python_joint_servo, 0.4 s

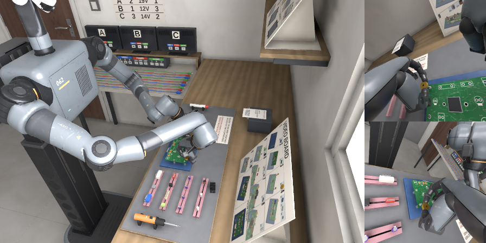R joints 59 17 -56 63 95 -88 -90, 531 30 869, 0 0 -100, -75 67 0, 6, tips 17 30 107, 25 60 109, 6 45 64, -14 43 57. L joints 11 38 -44 113 -2 -84 77, 514 188 854, 0 1 -100, -91 -42 0, 5, tips 16 -30 107, 25 -59 109, 6 -45 64, -13 -42 57. Torso joints 712. Base. Camera 752 -691 1653, -24 75 -61, 96 26 -6
right.servo_j([1.028, 0.301, -0.974, 1.098, 1.654, -1.531, -1.574])
right.gripper.move(0.006)
right.move_thumb(0.017, 0.030, 0.107)
right.move_index(0.025, 0.060, 0.109)
right.move_middle(0.006, 0.045, 0.064)
right.move_ring(-0.014, 0.043, 0.057)
left.servo_j([0.194, 0.662, -0.764, 1.976, -0.030, -1.466, 1.345])
left.gripper.move(0.005)
left.move_thumb(0.016, -0.030, 0.107)
left.move_index(0.025, -0.059, 0.109)
left.move_middle(0.006, -0.045, 0.064)
left.move_ring(-0.013, -0.042, 0.057)
torso.move(0.712)
base.move(0.000, 0.000, 0.000)

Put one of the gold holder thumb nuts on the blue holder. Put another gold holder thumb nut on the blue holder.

right.servo_j([1.049, 0.220, -1.017, 1.020, 1.640, -1.596, -1.717])
right.gripper.move(0.000)
right.move_thumb(0.018, 0.034, 0.105)
right.move_index(0.025, 0.054, 0.106)
right.move_ring(-0.013, 0.042, 0.057)
left.servo_j([0.194, 0.660, -0.764, 1.975, -0.030, -1.465, 1.345])
left.gripper.move(0.000)
left.move_thumb(0.018, -0.036, 0.105)
left.move_index(0.024, -0.054, 0.106)
left.move_middle(0.006, -0.045, 0.063)
left.move_ring(-0.013, -0.041, 0.057)
